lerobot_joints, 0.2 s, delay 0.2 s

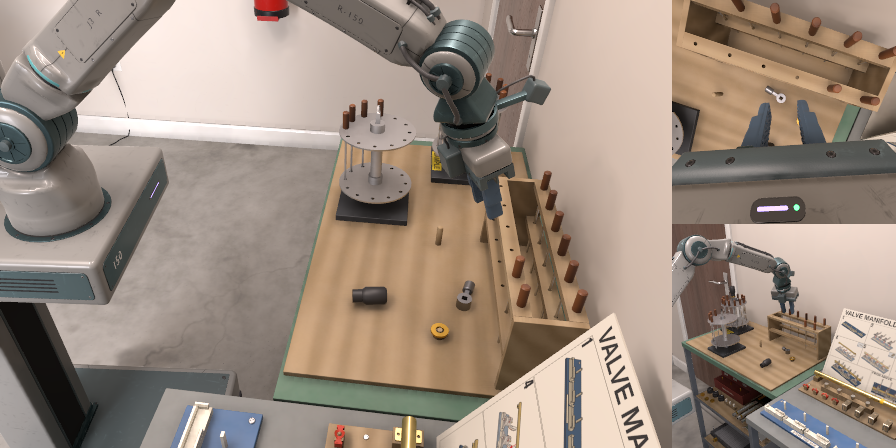R joints 0 42 -18 74 28 51 -44, 734 -84 232, 32 10 -94, 30 -95 0, 30. Torso joints 541. Camera 553 -733 691, -4 79 -61, 100 5 0
{"j1.pos": -0.3, "j2.pos": 41.8, "j3.pos": -17.6, "j4.pos": 73.9, "j5.pos": 27.7, "j6.pos": 50.9, "j7.pos": -43.7, "grip.pos": 27, "t1.pos": 541.1}

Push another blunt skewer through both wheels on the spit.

{"j1.pos": 6.3, "j2.pos": 52.0, "j3.pos": -16.9, "j4.pos": 59.4, "j5.pos": 28.7, "j6.pos": 55.0, "j7.pos": -43.5, "grip.pos": 27, "t1.pos": 541.1}
